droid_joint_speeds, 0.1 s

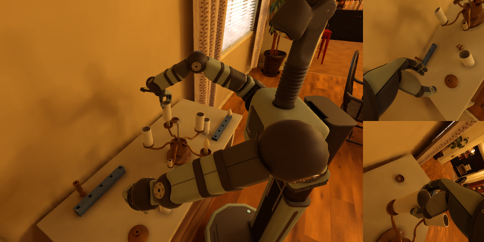R joints 124 3 -5 72 59 -55 65, 505 -405 1049, -4 3 -100, -50 -86 0, 46, tips 12 10 105, 20 68 105, 5 69 105, -8 36 47. L joints 151 28 1 104 -7 -26 -58, 524 240 1090, -1 1 -100, -71 71 2, 42, tips 13 -12 104, 20 -66 106, 5 -67 106, -8 -34 55. Torso joints 793. Base. Camera 380 552 1642, 3 -80 -60, -100 -2 -2

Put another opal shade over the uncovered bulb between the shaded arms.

[-0.10, 0.06, 0.09, 0.03, -0.04, 0.13, 0.13, 0.62, 0.000, 0.000, 0.000, 0.000, 0.000, 0.000, 0.000, 0.000, 0.000, 0.000, 0.000, 0.000, 0.00, 0.00, 0.00, 0.00, 0.00, 0.00, 0.00, 0.48, 0.000, 0.000, 0.000, 0.000, 0.000, 0.000, 0.000, 0.000, 0.000, 0.000, 0.000, 0.000, 0.001, 0.000, 0.000, 0.00]
